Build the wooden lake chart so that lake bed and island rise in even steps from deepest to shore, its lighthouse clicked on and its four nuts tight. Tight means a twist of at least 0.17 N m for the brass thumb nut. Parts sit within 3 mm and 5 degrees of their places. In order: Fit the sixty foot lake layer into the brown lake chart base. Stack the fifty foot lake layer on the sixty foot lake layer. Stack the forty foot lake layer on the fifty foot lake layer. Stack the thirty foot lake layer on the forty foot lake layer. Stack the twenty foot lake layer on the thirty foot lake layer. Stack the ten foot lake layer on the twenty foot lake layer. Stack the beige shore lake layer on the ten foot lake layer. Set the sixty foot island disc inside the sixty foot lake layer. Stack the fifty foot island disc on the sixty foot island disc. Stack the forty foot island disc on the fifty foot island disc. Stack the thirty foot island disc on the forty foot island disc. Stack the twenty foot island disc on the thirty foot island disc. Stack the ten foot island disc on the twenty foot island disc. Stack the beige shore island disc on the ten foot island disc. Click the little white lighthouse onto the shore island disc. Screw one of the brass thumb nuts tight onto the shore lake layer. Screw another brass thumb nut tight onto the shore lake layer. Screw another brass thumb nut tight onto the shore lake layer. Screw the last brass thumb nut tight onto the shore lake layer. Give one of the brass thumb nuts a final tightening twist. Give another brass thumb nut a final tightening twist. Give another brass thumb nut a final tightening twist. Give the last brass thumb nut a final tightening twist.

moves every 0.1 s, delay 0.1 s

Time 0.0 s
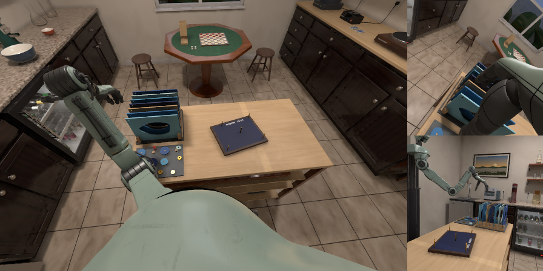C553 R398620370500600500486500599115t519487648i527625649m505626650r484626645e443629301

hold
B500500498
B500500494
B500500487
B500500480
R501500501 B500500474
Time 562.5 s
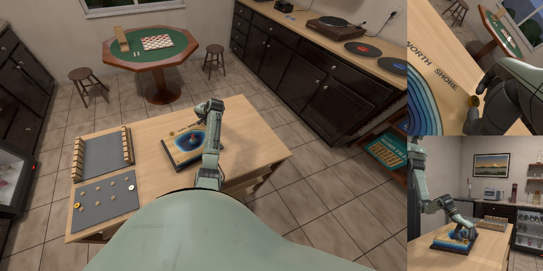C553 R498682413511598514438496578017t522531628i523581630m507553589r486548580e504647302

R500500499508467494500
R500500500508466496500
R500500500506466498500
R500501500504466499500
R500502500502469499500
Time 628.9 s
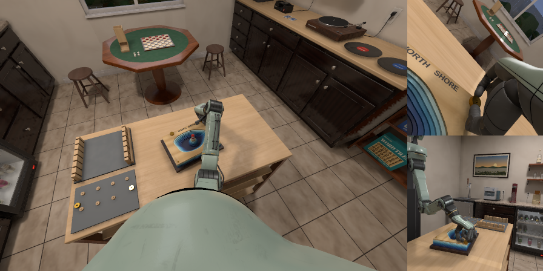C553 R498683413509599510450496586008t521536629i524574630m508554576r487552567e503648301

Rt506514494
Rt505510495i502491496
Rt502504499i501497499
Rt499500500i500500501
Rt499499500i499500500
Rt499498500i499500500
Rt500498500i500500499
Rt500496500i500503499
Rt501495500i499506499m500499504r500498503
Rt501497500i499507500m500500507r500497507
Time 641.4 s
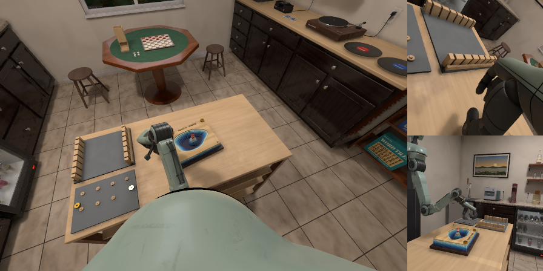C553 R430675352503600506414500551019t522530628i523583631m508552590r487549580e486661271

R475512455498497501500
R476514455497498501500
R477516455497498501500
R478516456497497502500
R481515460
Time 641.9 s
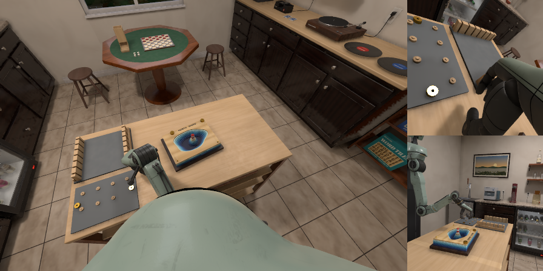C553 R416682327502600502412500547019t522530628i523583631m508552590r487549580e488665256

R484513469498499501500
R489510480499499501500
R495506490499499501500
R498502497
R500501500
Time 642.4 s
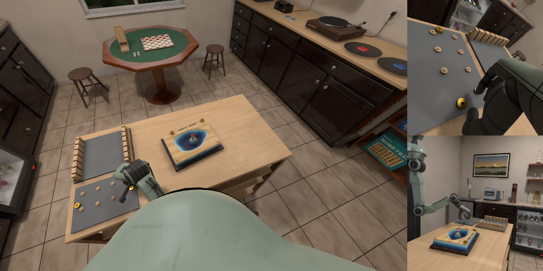C553 R410688315500600500411500545019t522530628i523583631m508552590r487549580e492666248

hold
hold
hold
R499504498
R498508496
R498513494
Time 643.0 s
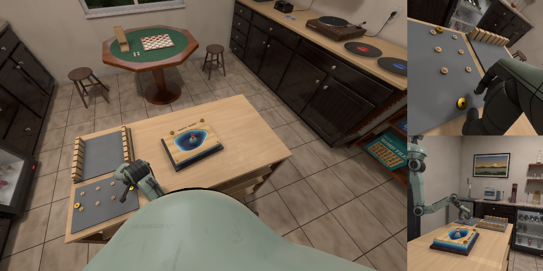C553 R410689314500600500411500545019t522530628i523583631m508552590r487549580e493666247

R498516493
R498516495
R499513498
R500510500
R500506501
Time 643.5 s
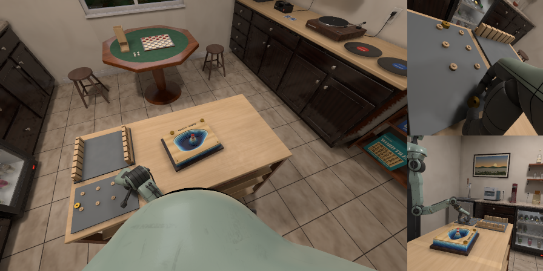C553 R409696312500600500411500545019t522530628i523583631m508552590r487549580e495666245

hold
hold
Rt500502500i500499501
Rt500505500i500496501
hold
Rt500504500i500496501
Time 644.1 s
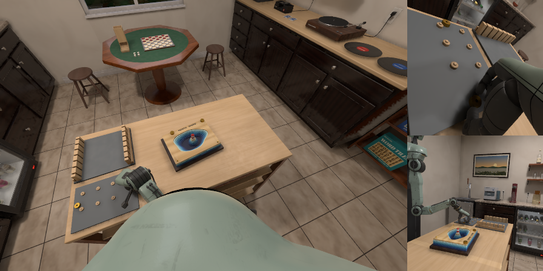C553 R408697312500600500411499545016t522531629i523581630m508552590r487549580e495666244

Ri500496500
Rt500502500i500496500
R501502499t500502500i500496500
Rt500499499i500499500
Rt500502499i500498499m500500498r500500498
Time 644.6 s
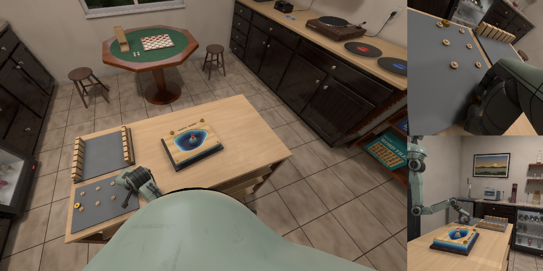C553 R408697312500600500411499545009t522536629i524576630m508552590r487549580e495666244

Rt501505498i501495498m500499496r500500496
Rt501506498
R501500500t501506498i501494498m500500496r500500496
R501498500t501506498i501494498m500500496r500500497
R501494500m500500496r500500497
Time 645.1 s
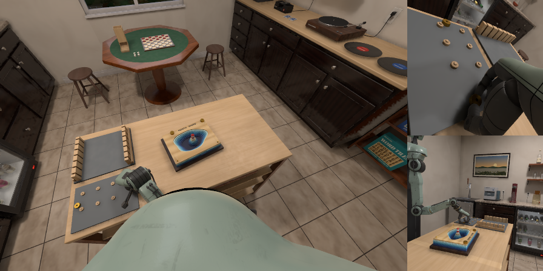C553 R409697312500600500411500545008t522536628i524575629m508552585r487549575e495666244

R502490502i501493498m500500496r500501497
R508485505500499500500m500500496r500501497
R516482509500497500500
R526480515500496501500t500506498m500501497r500501497
R534480520500496501500
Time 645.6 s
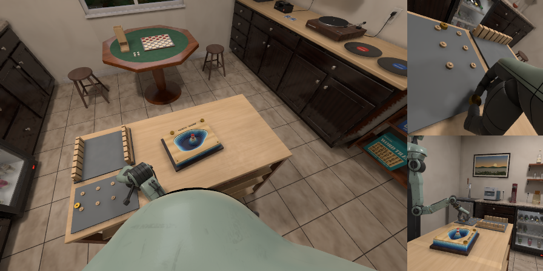C553 R413691314500600500410500543007t523536628i524574630m508552579r487550571e495666245

R539482522500495500500
R542485523500494500500m500501498r500501498
R544488525500494500500
R545490526500494500500
R544492526500494500500
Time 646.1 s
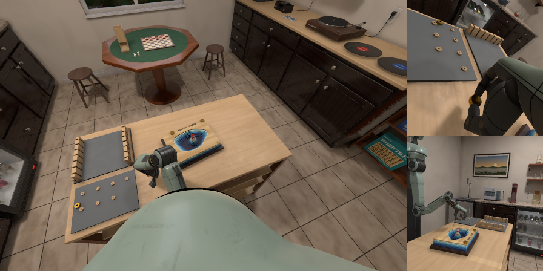C553 R434682326497600501406497534008t522536628i524574630m508554576r487551567e494666250

R544493526500494500500
R544494525500494500500
R541496523500495500500
R533498518500496499500
R524500513500497499500
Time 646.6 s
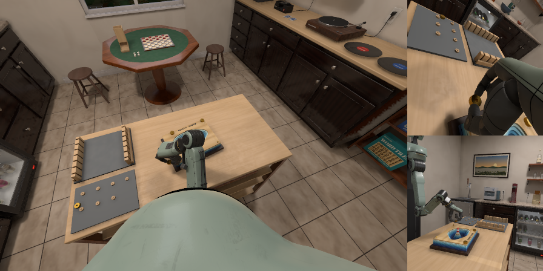C553 R458678339495600501403495523008t522536628i524574630m508554575r487551567e496664262

R513502508500498499500
R505503504
hold
hold
hold
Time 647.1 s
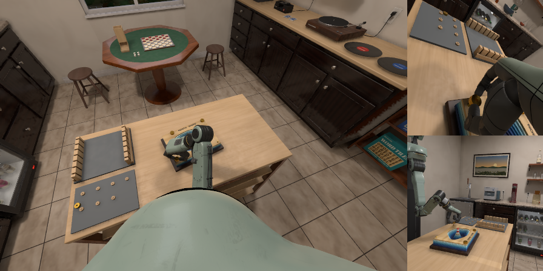C553 R465679343496600501402496520008t522536628i524574630m508554575r487551567e497663266

R500501500
R500503500
R500505500
R500506500
R501506500
R501506500
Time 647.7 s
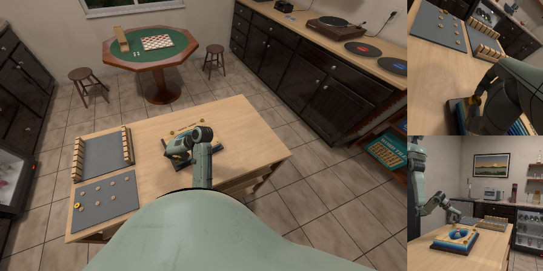C553 R465681343496600501402496520008t522536628i524574630m508554575r487551567e497664265

R500504500
R499503500
hold
hold
R500500500500506500500
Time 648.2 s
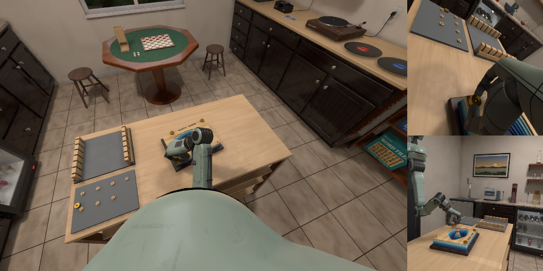C553 R465683343496600501402496520008t522536628i524574630m508554575r487551567e497664264

R501499499501514500500
R501500498501524500500
R501500498500533500500
R501500498500537500500
R501500498501538500500
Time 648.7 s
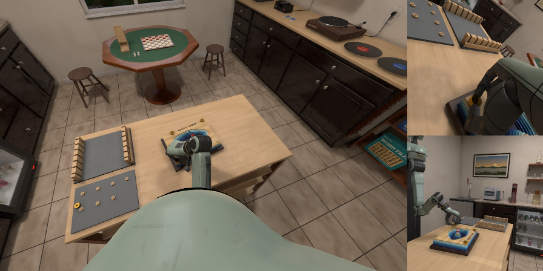C553 R465683343497600502415496552008t521536628i524574630m508554575r487551567e497665253

R501500498501536500500
R501500498501534500500
R501500498500533501500
R500500498499532502500t502506498i501493496
R500500498499532504500
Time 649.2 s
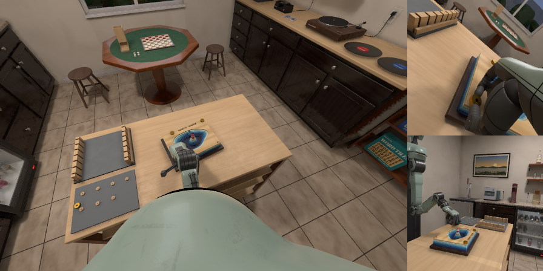C553 R466683342498600504465496594008t521537628i524574631m508554575r487551567e498666238

R500500498500531505500
R500500498501531506500
R500500498501532507500
R500500498502533507500
R499500498503533507500
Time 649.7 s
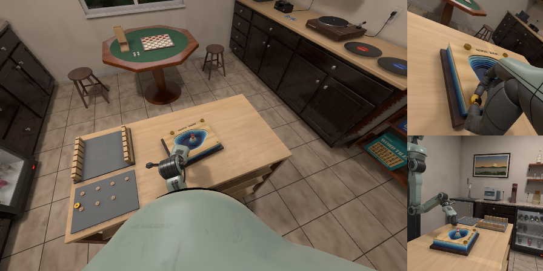C553 R466683342490599507525495597008t522537628i524575630m508554575r487551567e499666237

R499500498503534506500
R499500499503535504500
R498500499503536503500
R498500499503532502500
R499500500501524501500
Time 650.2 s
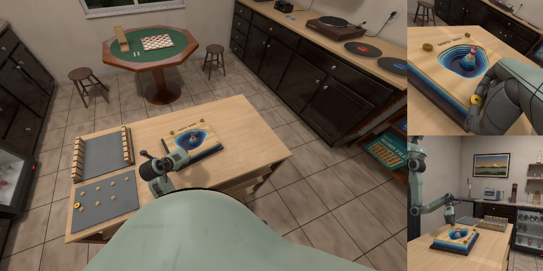C553 R466683342489597521579495561008t522537628i524575630m508554575r487551567e496666244

R499500500500515500500
hold
hold
R500499500t502505499i501494498
R500498500499499500500t500502499i500498499
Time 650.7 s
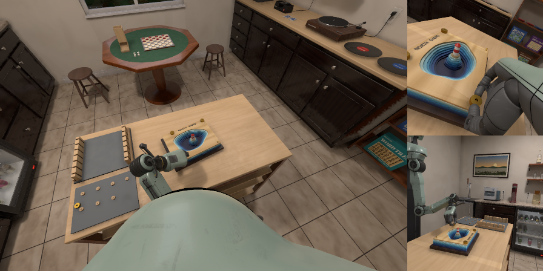C553 R466683342494597525592495540008t522537628i524575630m508554575r487551567e491666250

Rt500499500i500501500
R500498500500498500500
R500497500500494500500t500499500
R500498500499488500500t500499500i500501500
R501499501498477499500t500497500i500503499
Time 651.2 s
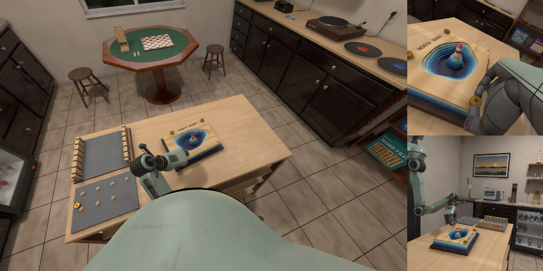C553 R466682342493597524589495545011t522535629i524576631m508554575r487551567e492666249

R501499501497467498500i499504499
R501499500497465497500m500499502r500499502
R501499501497465495500t500499500m500499507r500498506
R500500501498466494500i500501501m500499510r500497508
R500500501498468494500m500499509r500498508
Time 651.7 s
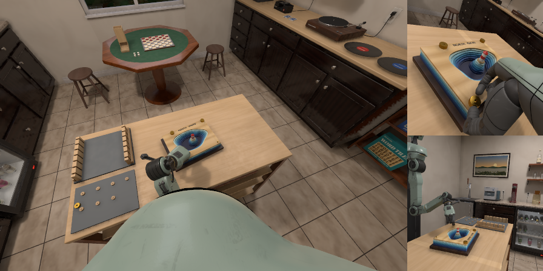C553 R465682342488599512551496586015t522532629i523580630m508553578r487550569e498666240

R500500501498469494500m500500507r500499506
R500499501500469493500r500500504
R500500501501468493500
R500500501501468495500m500500501r500500502
R500500501501469496500r500500501
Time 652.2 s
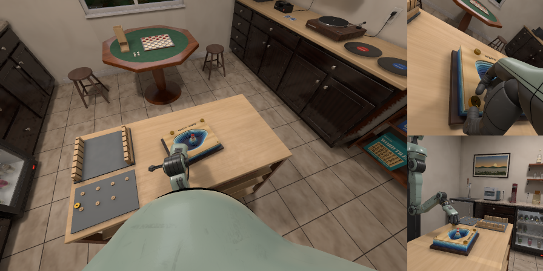C553 R466682342497600504492495600016t522532629i523581631m508552589r487548579e498666237

R500500501502468495500
R500500500503467494500
R499500500504466493500
R499500500507466493500
R499500500509466493500
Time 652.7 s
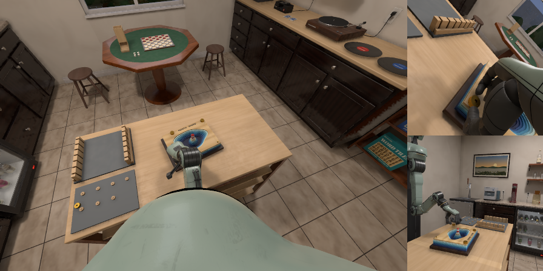C553 R466682343504599509435495575015t522532629i523581631m508552589r487548580e497666243

R500500500510465494500
R500500500510464495500
R500500500510464497500
R500501500509463498500
R500502500506463499500
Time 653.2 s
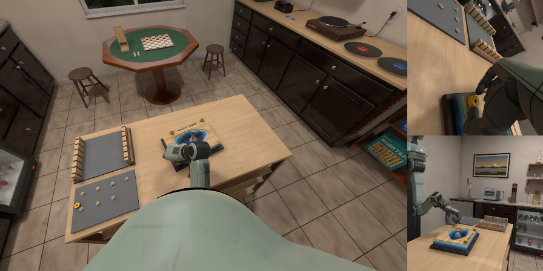C553 R465681344500595531402495517015t522532629i523581631m508552589r487548580e497666249

R500503500503465500500
R500503500501473500500
R500502500500483500500
R500501500499492500500
hold
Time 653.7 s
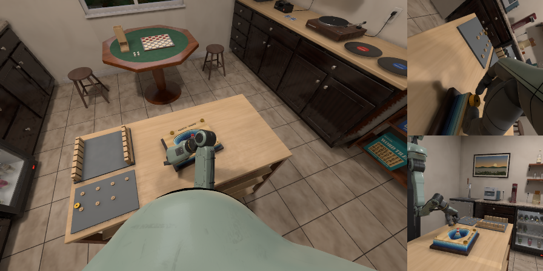C553 R464682343482593533408496462015t522532629i523581631m508552589r487548580e498664262

hold
Rt500502500i500498500
R500500500500501499500t500505500i500495500
hold
R500500500500501500500i501495500
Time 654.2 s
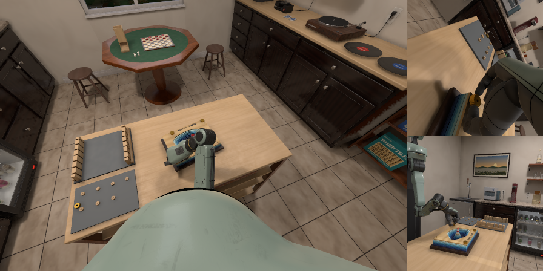C553 R464683343482593532408496461011t522535629i523578631m508552589r487548580e498664263

Rt500498500i500499500
R500500500500502500500t501501498i501497498m500500499r500500499
R500500500500506500500t501504498i501495497m500500496r500500496
R500500500500512500500t501506498i501493497
R501499499499523500500m500500496r500500496
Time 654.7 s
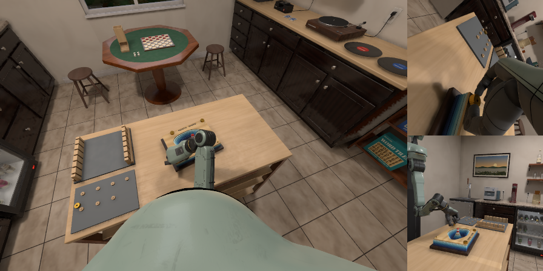C553 R465683344484593533406496467008t522536628i524575630m508552587r487548577e498664262

R501499499497532500500t501507498i501493498m500500496r500500497
R501500500494537500500i501492497m500500496r500500497
R501500500492538501500m500500496r500500497
R501500500491537503500m500500496r500501497
R501500500490536504500t501507497m500500496r500501497
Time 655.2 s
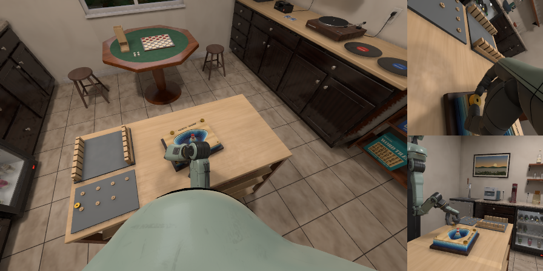C553 R466683343504596526405496530008t522537628i524575630m508552581r487548572e497666248

R501500500490535506500
R501500500491535507500m500501498r500501497
R501500499493534507500
R501500499495533507500
R501500499497532506500m500501499r500502499
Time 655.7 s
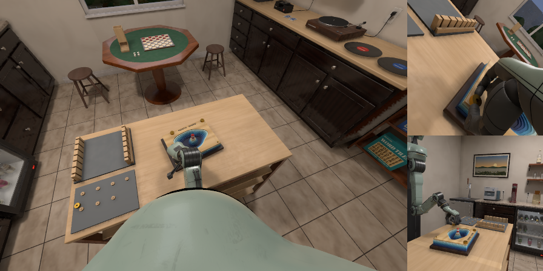C553 R466683343502600506444496583008t522537628i524575630m508553577r487550568e497666242

R501500499498532505500
R501500499499532504500
R500500498500532505500
R500500498500531506500
R500500498500531507500
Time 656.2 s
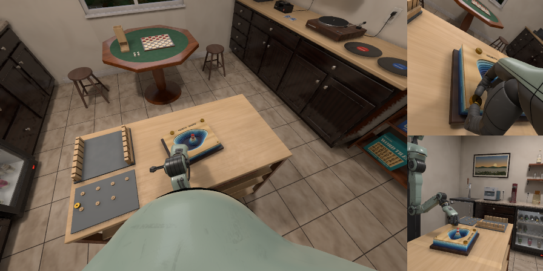C553 R466683342495600505502495600008t522537628i524575630m508554576r487552567e499666236

R500500498501531507500
R500500498502532507500
R500500498503533507500
R499500498504534505500
R499500499503535504500
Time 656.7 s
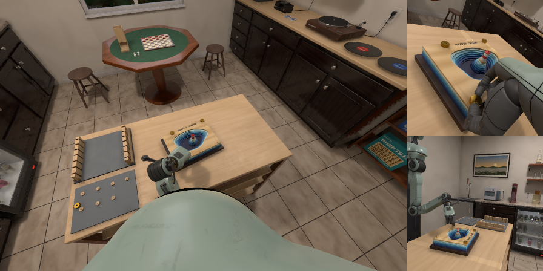C553 R466683342487598515560495580008t522537628i524575630m508554576r487552567e499666239

R499500499503535503500
R499500499502528502500
R499500500501518501500
R500500500500509500500
hold
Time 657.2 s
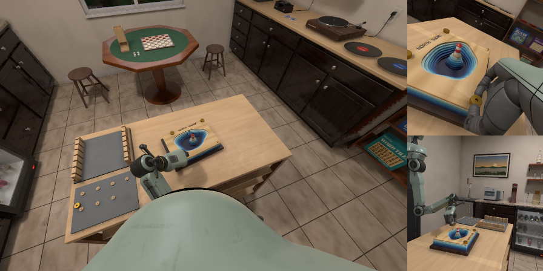C553 R466683342494597525591495541009t522537628i524575630m508554576r487552567e492666249

hold
R500499500t500505498i501494497
R500498500500499500500t500502499i500498499
R500498500500498500500t500499500i500501500
R500498500500498500500
R500497500500494500500t500499500i500501500
